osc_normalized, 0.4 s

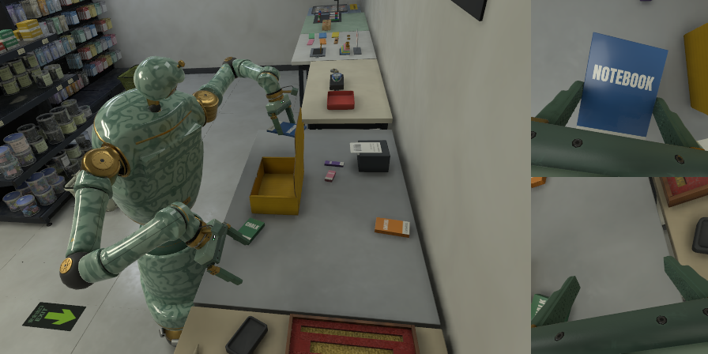R 615 -226 94, 54 39 -75, 42 -90 -16, 110. L 375 433 121, 31 0 -95, 0 -100 -1, 90. Base. Camera 1075 -704 805, -49 66 -57, 84 54 -9

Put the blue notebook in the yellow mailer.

[0.417, -0.169, 0.087, -0.109, 0.203, -0.588, -1.00, 0.067, -0.573, 0.099, 0.013, -0.006, -0.572, -0.58, 0.000, 0.000, 0.000]
